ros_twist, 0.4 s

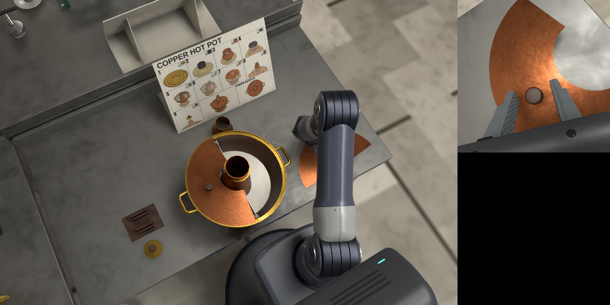R 407 -284 777, -14 -52 -84, -96 27 -1, 44. Base. Camera 56 339 2195, 32 -19 -93, -45 -89 3

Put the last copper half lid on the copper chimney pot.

twist: {linear: {x: -0.001, y: -0.001, z: 0.000}, angular: {x: 0.00, y: 0.00, z: 0.00}}
gripper: {position: 0.004}
cmd_vel: {linear: {x: 0.000, y: 0.000}, angular: {z: 0.000}}
